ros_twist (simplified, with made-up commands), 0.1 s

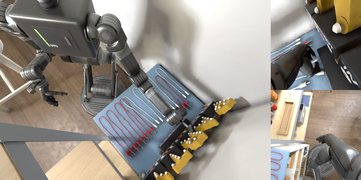R 263 -88 122, 4 69 -72, 53 -62 -58, 96, tips 15 -12 123, 21 106 124, 4 106 125, -13 107 122, -28 104 102. L 276 691 22, 21 12 -97, 78 -62 9, 8, tips 17 -31 106, 18 -64 108, 7 -44 74, -10 -41 65, -22 -40 58. Base. Camera 449 380 940, -35 -1 -94, -11 99 3

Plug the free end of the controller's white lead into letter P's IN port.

right_twist: {linear: {x: 0.000, y: 0.000, z: 0.000}, angular: {x: 0.00, y: 0.00, z: 0.00}}
right_gripper: {position: 0.096}
right_thumb: {thumb_x: 0.000, thumb_y: 0.000, thumb_z: 0.000}
right_index: {index_x: 0.000, index_y: 0.000, index_z: 0.000}
right_middle: {middle_x: 0.000, middle_y: 0.000, middle_z: 0.000}
right_ring: {ring_x: 0.000, ring_y: 0.000, ring_z: 0.000}
right_little: {little_x: 0.000, little_y: 0.000, little_z: 0.000}
left_twist: {linear: {x: -0.002, y: -0.050, z: 0.047}, angular: {x: 0.28, y: -0.05, z: 0.17}}
left_gripper: {position: 0.008}
left_thumb: {thumb_x: 0.000, thumb_y: 0.000, thumb_z: 0.000}
left_index: {index_x: 0.000, index_y: 0.000, index_z: 0.000}
left_middle: {middle_x: 0.000, middle_y: 0.000, middle_z: 0.000}
left_ring: {ring_x: 0.000, ring_y: 0.000, ring_z: 0.000}
left_little: {little_x: 0.000, little_y: 0.000, little_z: 0.000}
cmd_vel: {linear: {x: 0.000, y: 0.000}, angular: {z: 0.00}}
